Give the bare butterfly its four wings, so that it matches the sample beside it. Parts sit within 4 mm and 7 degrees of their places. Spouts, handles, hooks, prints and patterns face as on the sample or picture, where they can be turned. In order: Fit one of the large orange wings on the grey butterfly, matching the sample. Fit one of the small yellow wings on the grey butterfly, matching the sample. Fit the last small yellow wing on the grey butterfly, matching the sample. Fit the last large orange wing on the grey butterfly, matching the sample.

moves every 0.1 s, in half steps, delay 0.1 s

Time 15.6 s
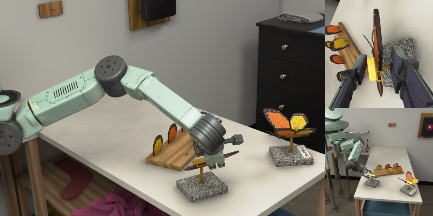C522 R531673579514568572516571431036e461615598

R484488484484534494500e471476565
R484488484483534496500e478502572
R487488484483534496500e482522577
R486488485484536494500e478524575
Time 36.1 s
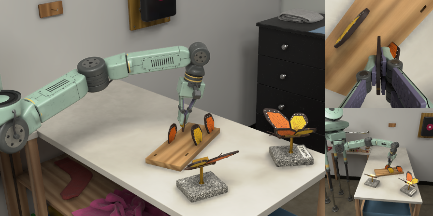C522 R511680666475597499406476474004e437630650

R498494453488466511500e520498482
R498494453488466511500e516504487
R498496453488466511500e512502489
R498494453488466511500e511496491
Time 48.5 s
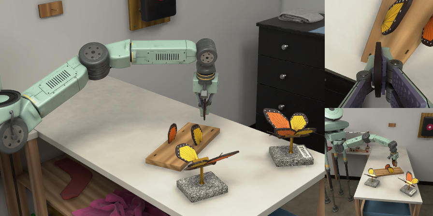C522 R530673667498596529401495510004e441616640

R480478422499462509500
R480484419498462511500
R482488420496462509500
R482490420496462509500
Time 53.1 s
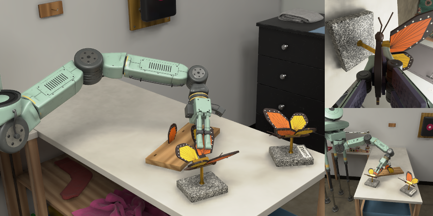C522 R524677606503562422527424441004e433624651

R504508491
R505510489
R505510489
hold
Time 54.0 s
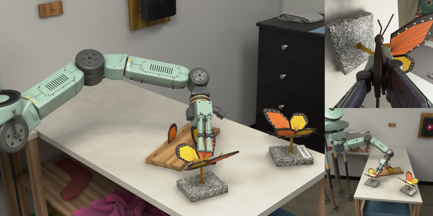C522 R525678604503563422526424440007e434624650

hold
hold
hold
R498496506500500500520
R494488513
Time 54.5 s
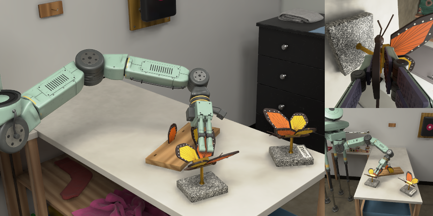C522 R525678604503563422526424440016e434624650

R488476525
R482462541
R478450555
R472442563499500502500
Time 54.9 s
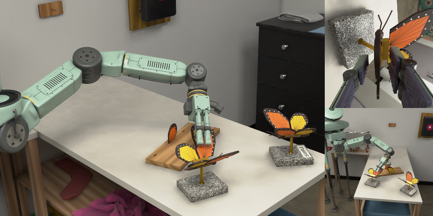C522 R523675608503563422526424440032e432622652

R469438568e477476506
R470436569e481480504
R472442563e486496510
R474448557e489504512
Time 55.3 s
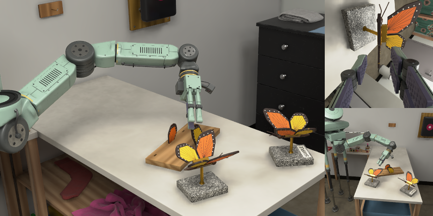C522 R517661623503562422527424440036e426618654

R481464543e494502506
R488476528e500498500
R493486514
R497494505
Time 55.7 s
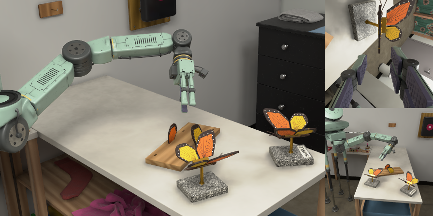C522 R512652633503562422527424440036e424618655

hold
R500500500
hold
hold
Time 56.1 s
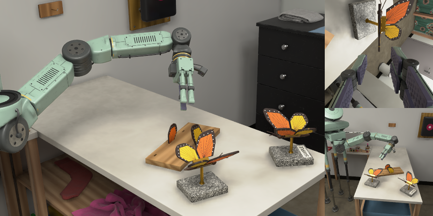C522 R512651634503562422527424440036e424617655

hold
hold
hold
hold
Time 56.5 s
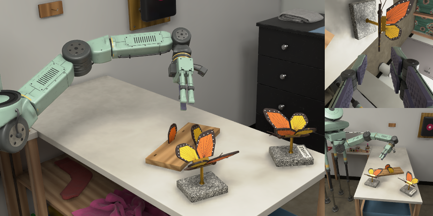C522 R512651634503562422527424440036e424617655

hold
hold
hold
hold
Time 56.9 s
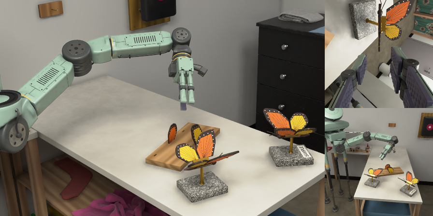C522 R512651634503562422527424440036e424617655

done
